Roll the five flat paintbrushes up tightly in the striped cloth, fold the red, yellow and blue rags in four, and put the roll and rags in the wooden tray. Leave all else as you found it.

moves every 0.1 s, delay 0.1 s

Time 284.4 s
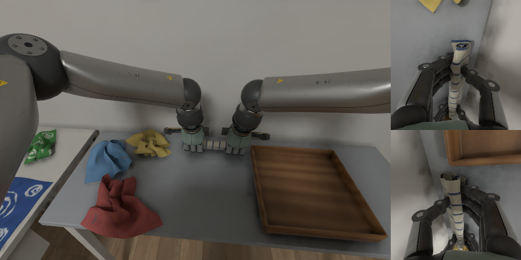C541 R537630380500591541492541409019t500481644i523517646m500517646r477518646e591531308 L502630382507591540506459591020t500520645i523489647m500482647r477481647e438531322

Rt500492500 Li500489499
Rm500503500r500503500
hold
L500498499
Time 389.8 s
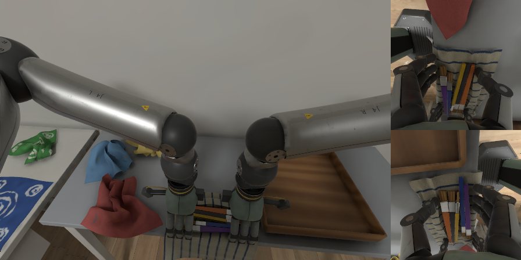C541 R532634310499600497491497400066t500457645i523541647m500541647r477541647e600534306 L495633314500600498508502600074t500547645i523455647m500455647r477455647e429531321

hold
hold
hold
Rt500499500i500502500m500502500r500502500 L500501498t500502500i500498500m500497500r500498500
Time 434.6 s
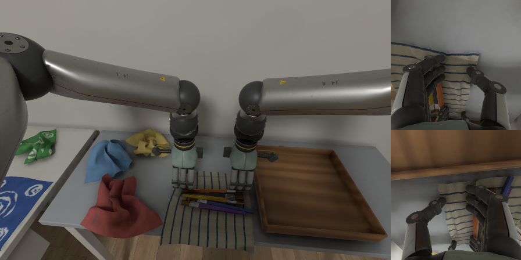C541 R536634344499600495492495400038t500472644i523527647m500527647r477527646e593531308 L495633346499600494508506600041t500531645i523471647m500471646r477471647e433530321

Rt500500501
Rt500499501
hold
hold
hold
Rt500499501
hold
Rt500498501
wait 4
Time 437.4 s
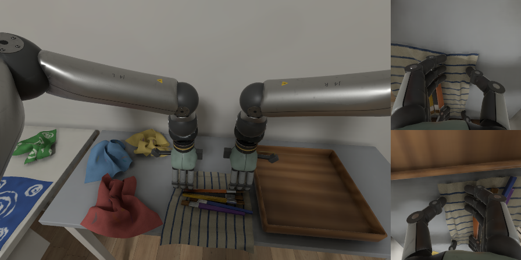C541 R536634344499600497492497400033t500473645i523524647m500524647r477524646e594531308 L495633346500600499508501600036t500528645i523475647m500474647r477474647e432530321

Rt500504500i500495500m500495500r500495500 L499502497t500494500i500505500m500506500r500506500
Rt500504500i500495500m500495500r500495500 Lt500494500i500505500m500506500r500506500
Rt500504500i500495500m500495500r500495500 Lt500494500i500505500m500506500r500506500
Ri500495500m500495500r500495500 Lt500495500i500505500m500506500r500506500
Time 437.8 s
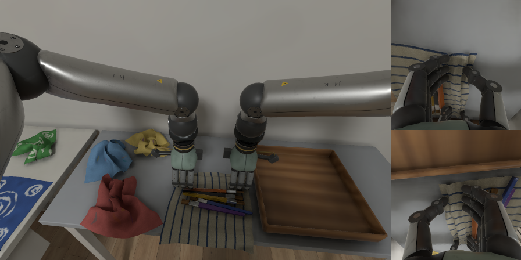C541 R536634344499600497492497400024t500477644i523518647m500518647r477518646e594531308 L495633345500600498508501600024t500523645i523480647m500481647r477481647e432530321

R501503498t500504501i500495500m500495500r500495500 L500503499t500495500i500506500m500506500r500506500
Ri500495500m500495500r500495500 Lt500495500i500506500m500506500r500506500
Rt500504501i500495500m500495500r500495500 Lt500495500i500506500m500506500r500506500
R500503498t500504500i500495500m500495500r500495500 L499502499t500495500i500506500m500506500r500506500
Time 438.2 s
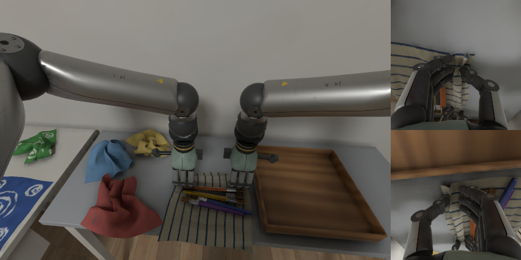C541 R536634344499600497492497400015t500480645i523513647m500512647r477512647e594531308 L495633345500600498508502600011t500517645i523487647m500488647r477487647e432530321

Rt500505500i500495500m500495500r500495500 Lt500495500i500506500m500506500r500506500
Rt500505500i500495500m500494500r500495500 Li500506500m500506500r500506500
Rt500504500i500494500m500494500r500495500 L500503499t500496501i500506500m500506500r500506500
R501502498t500504500i500495500m500494500r500495500 Lt500495500i500506500m500506500r500506500
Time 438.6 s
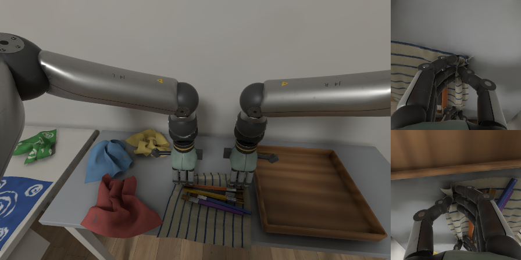C541 R536634344499600497492497400004t500485645i523507647m500506647r477507647e594531308 L495633345500600498508502600000t500512645i523494647m500494647r477494647e432530321

Rt500504501i500495500r500495500 L500502499t500499499i500501499m500502499r500501499
Rt500504501 Lt500492497i500504498m500507497r500504498
R501503499t500503499i500498499m500496499r500498499 Lt500487494i500505497m500509496r500506497
Rt500508496i500495498m500492497r500496498 Lt500484493i500507497m500511495r500507497
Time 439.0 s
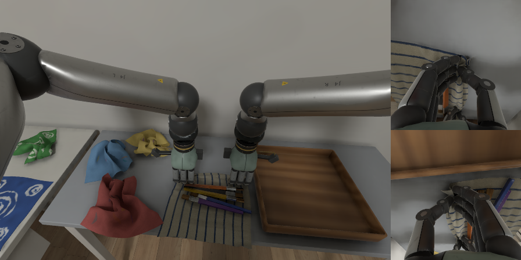C541 R536634344499600497492497400000t500487646i523502647m500504648r477501647e594531308 L495633345500600498508502600000t500512645i523498646m500495648r477499646e432530321

Rt500513494i500493497m500490496r500493497 Li500505498m500511496
Rt500514493i500493497m500489495
R501502498t500514494
Ri500498499 L499502498
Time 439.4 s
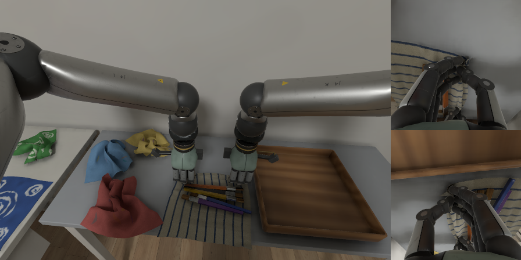C541 R536634344499600497492497400000t500488645i523495644m500504648r477496644e594531308 L495633345500600498508502600000t500510645i523504643m500494648r477504644e432530321

R500503497m500489496
hold
R500502497 L499502497
R500502497
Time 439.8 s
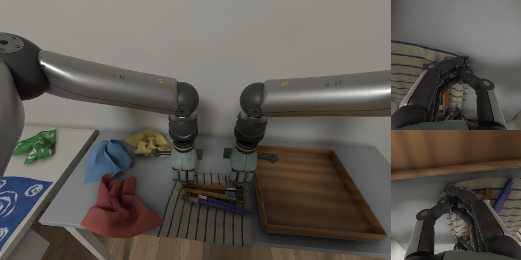C541 R536634344499600497492497400000t500488645i523494644m500504648r477494644e594531308 L495633345500600498508502600000t500510645i523505643m500494648r477505644e432530321

R501503496 L500503497
hold
R500502497 L499502497
R500502497
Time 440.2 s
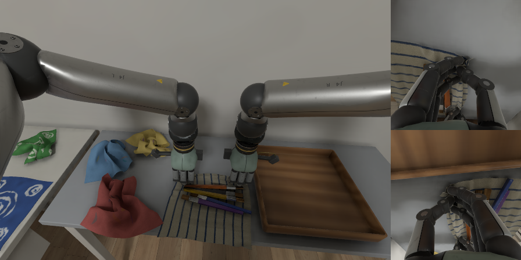C541 R536634343499600497492497400000t500488645i523494644m500504648r477494644e594531307 L495633345500600498508502600000t500510645i523505643m500494648r477505644e432530321

R500503497
R500503497 L499503497
R500502497
L500502498
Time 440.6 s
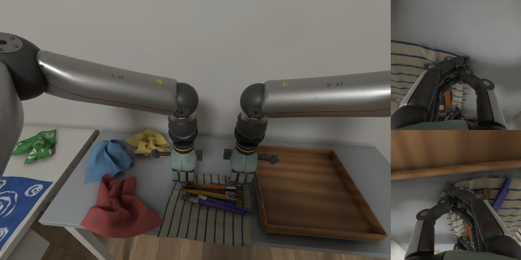C541 R536634343499600497492497400000t500488645i523494644m500504648r477494644e594531307 L494633344500600498508502600000t500510645i523505643m500494648r477505644e432530321

hold
R501503498
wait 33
R500502498
hold
R501501499 L499501499
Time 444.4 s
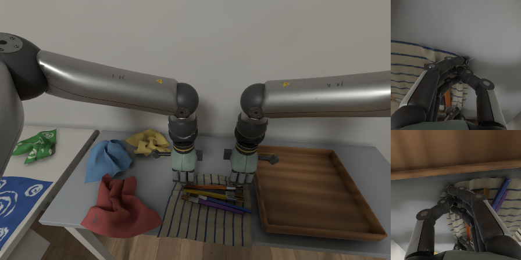C541 R536634343499600497492497400000t500488645i523494644m500504648r477494644e594531307 L495633344500600498508502600000t500510645i523505643m500494648r477505644e432530321

R501499500 L500499499
R500497500 L500497498
R500494497501500499500 L500496497501500500500
R500492495502500499500 L499495496502500500500t500487494
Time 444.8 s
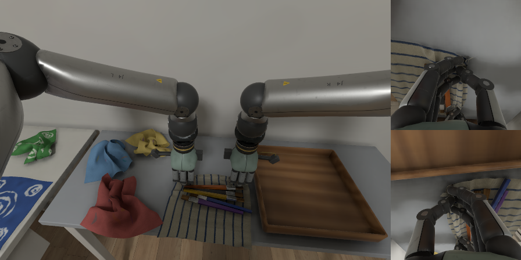C541 R536633343499600496492496400000t500489645i523494644m500505648r477494644e594531307 L494632344500600498508502600000t500509645i523505643m500493648r477505644e432530321

R499493494503500499500 L499494495502500500500
R499494493503500500500 L500495494502500500500
R499494493503500500500 L500496494502500500500
R500494494 L499496494502500500500
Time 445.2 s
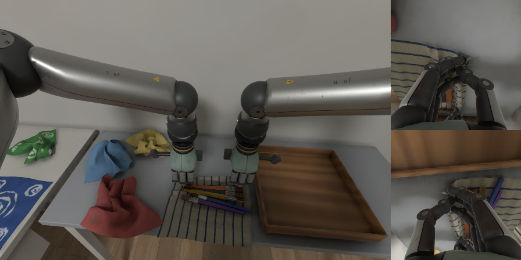C541 R536630341500600500492500400000t500490645i523494644m500506649r477494644e596529306 L494630342500600500508500600000t500509645i523505643m500493649r477505643e430528320

R500494494502500499500 L499495494503500500500
R499494493503500499500 L499495494
R499494492 L499496494502500499500
R499494492502500500500 L500496494502500499500
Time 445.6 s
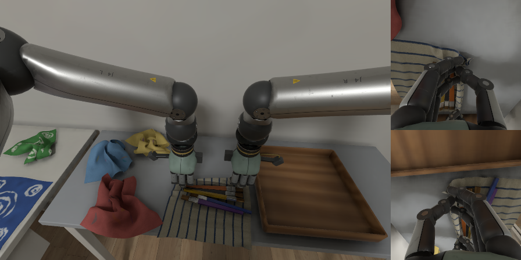C541 R536628339501600504492504400000t500490645i523494644m500506649r477494644e597527305 L494629340500600504508496600000t500509645i523505643m500493649r477505643e429527319

R499494493503500500500 L500496494502500500500
R500495493503500499500 L500496493503500500500
R500495492502500499500 L499496493503500500500
R499495492502500500500 L499496493502500500500
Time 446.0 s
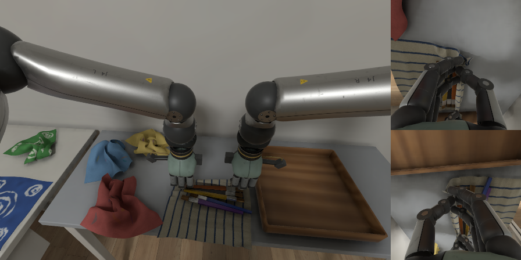C541 R536626336501600508492508401000t500490645i523494644m500506649r477494644e598525303 L494627338500600508508492599000t500509645i523505643m500493649r477505643e428526319

R499495492503500500500 L499496494502500500500
R499496492503500500500 L499496494503500500500
R499496493502500500500 L499496494503500499500
R499496494502500500500 L499496494
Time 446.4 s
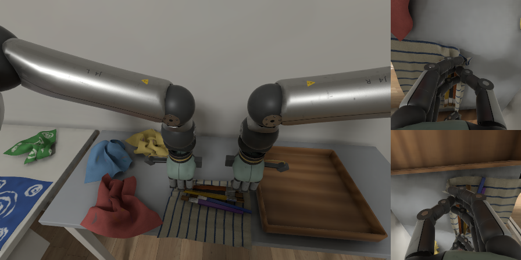C541 R536624333501599511492511401000t500490645i523494644m500506649r477494644e599524302 L494626336500599511508489599000t500509645i523505643m500493649r477505643e427524318

R499497495 L500497496501500500500
R499498497 L500499497
hold
R500499499
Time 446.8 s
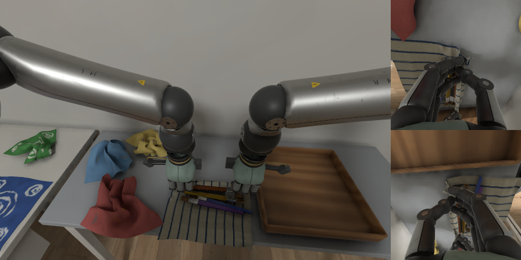C541 R535623331501599513492513401000t500490645i523494644m500506649r477494644e600523302 L494625334501599513508487599000t500509645i523505643m500493649r477505643e427524318

hold
hold
hold
L500499499
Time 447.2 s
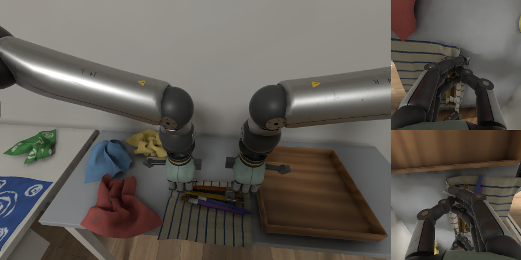C541 R535623331501599513492513401000t500490645i523494644m500506649r477494644e600523302 L494625334501599513508487599000t500509645i523505643m500493649r477505643e426524318

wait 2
R500499499501500500500
L500499499501500500500
R500498498 L500498498
R499497497 L499497498501500500500
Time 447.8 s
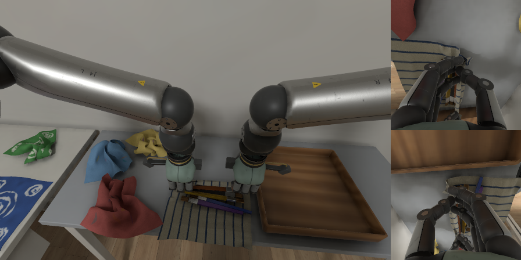C541 R535623331501599514492514401000t500490645i523494644m500506649r477494644e600523302 L494625334501599514508486599000t500509645i523505643m500493649r477505643e427524318

R499496497501500499500 L499496497
R499495497502500499500 L500496497502500500500
R500494496502500500500 L500495496
R500493496502500500500 L500494496502500500500
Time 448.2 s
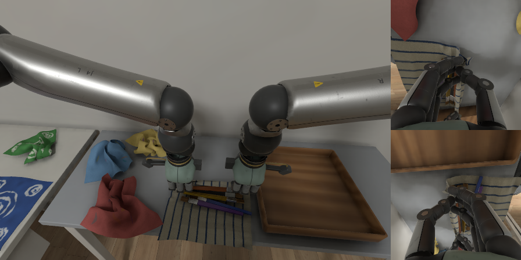C541 R535621330502599515492516402000t500490645i523494644m500506649r477494644e600522301 L494623333501599516508484598000t500509645i523505643m500493649r477505643e426523317

R500493496503500500500 L499494496502500499500
R499493496 L499495496502500499500
R499493496502500500500 L499495496502500500500
R499493496502499500500e498492497 L500495496502500500500
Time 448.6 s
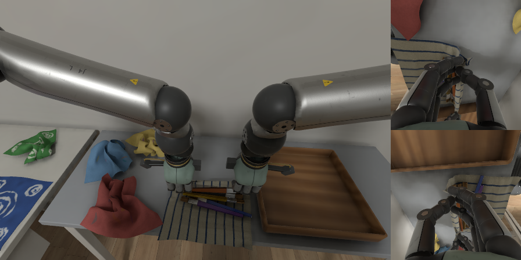C541 R535618329502598519492519402000t500490645i523494644m500506649r477494644e601521300 L494621332502598519508481598000t500509645i523505643m500493649r477505643e425521317

R500494496502499500500e497488495 L500495496502500500500
R500495497e495490496 L500495497
R499497497e496492497 L500497498501500500500
Re497494498 L500498499
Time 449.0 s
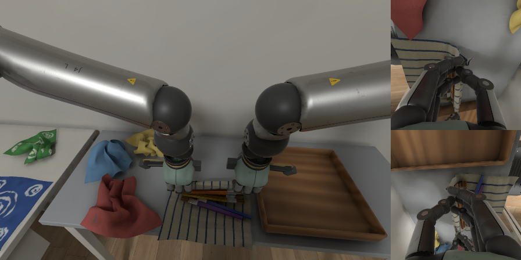C541 R535616328502598521493521402000t500490645i523494644m500506649r477494644e600516298 L494619331502598521508479597000t500509645i523505643m500493649r477505643e426520316

R500499499
hold
hold
hold
R500500498501501500500 L499500498
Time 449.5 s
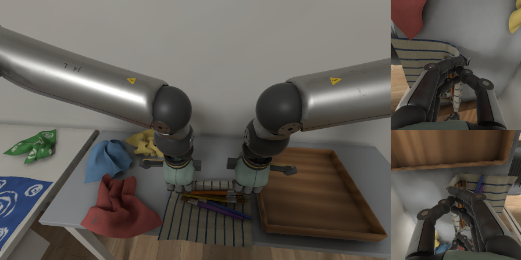C541 R535616328502598521493521402000t500490645i523494644m500506649r477494644e599514297 L494619331502598521508479597000t500509645i523505643m500493649r477505643e426520316

R500500497502501500500 L499500497501500500500
R499501496503500499500 L500501496503500499500
R499502494504500499500 L500502495504500499500
R499503493504500500500 L499502494504500500500
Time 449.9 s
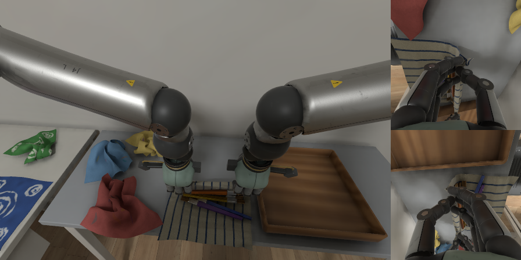C541 R535617327502597523492523403000t500490645i523494644m500506649r477494644e599514298 L494619331502597523508477597000t500509645i523505643m500493649r477505643e426520316

R499504492505500500500 L499502493505500500500
R499504492505500500500 L499503493505500499500
R499504492505500499500 L499504493505500499500e505498500
R499505492506500499500 L499504493505500499500
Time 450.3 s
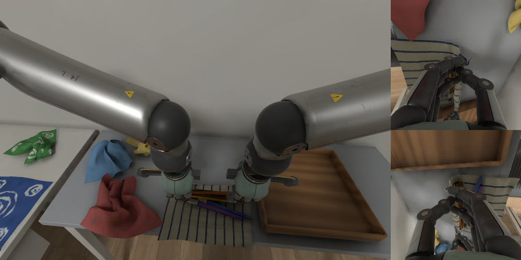C541 R535618324502595530492530405000t500490645i523494644m500506649r477494644e598514298 L493621328503595530508470595000t500509645i523505643m500493649r477505643e427520316

R499506492506500499500 L499504492505500500500
R499507492505500499500 L499505492505500500500e512498502
R500507493505500500500 L499506493505500500500e515494500
R499508493505500500500 L499506493505499499500e517495499
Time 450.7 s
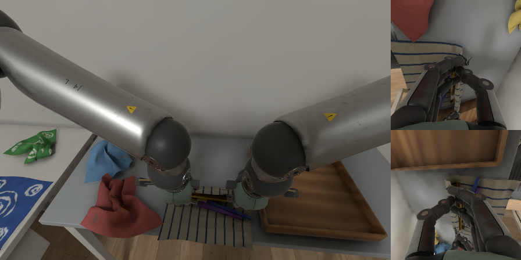C541 R534621321504593537492538408000t500490645i523494644m500506649r477494644e593515301 L493623326503593537508463593000t500509645i523505643m500493649r477505643e432518317

R499509492505500499500 L499506492506499499500e517496500
R499509493505500499500 L499506493506500500500e518499502
R499509494506500500500 L499506494505500500500e516502503
R499509495505500500500e481503507 L499506495504500499500e514504503
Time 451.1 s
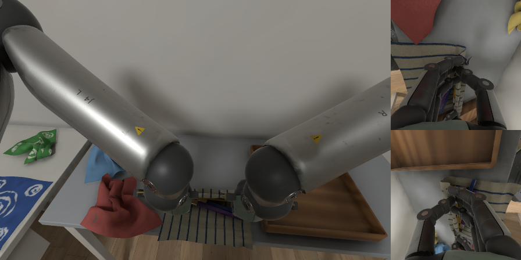C541 R534625319504590544493544411000t500490645i523494644m500506649r477494644e587516304 L493626323504590544507455589000t500509645i523505643m500493649r477505643e440516317

R499509495504500499500e480498506 L499505495504500499500
R499506497e483497502 L500503496503500500500
R499503497502500500500e489497501 L500502497502500500500
Re495497500 L500501499
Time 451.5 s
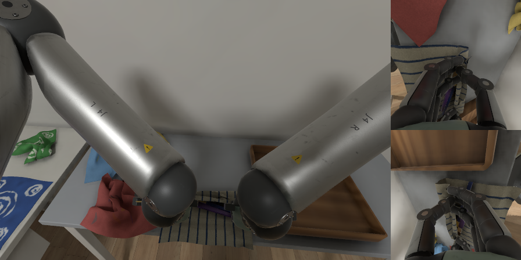C541 R534629317505587549493550413000t500490645i523494644m500506649r477494644e578516306 L493628321504587549506451587000t500509645i523505643m500493649r477505643e446517317

hold
hold
hold
hold
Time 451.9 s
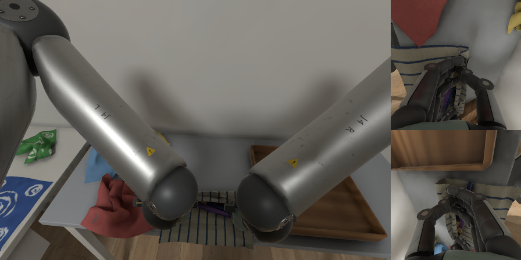C541 R534629317504586550493551414000t500490645i523494644m500506649r477494644e576515306 L493629322504587550506450586000t500509645i523505643m500493649r477505643e447518318

R501499502498500500500t500509495i500503500m500490495r500502500 L500498501498500501500t500490495i500497501m500510495r500497501
R501499504495499500500t500499498i500514503m500502498r500514503 L501498503496501501500t500501498i500486503m500499497r500486503
R500499505495499501500t500488500i500524503m500515498r500521502 L501498504496501501500t500514500i500475503m500487498r500480503
R500498504495500501500t500483501i500527503m500519499r500523502 L501498503496500500500t500518501i500479502m500484499r500478502
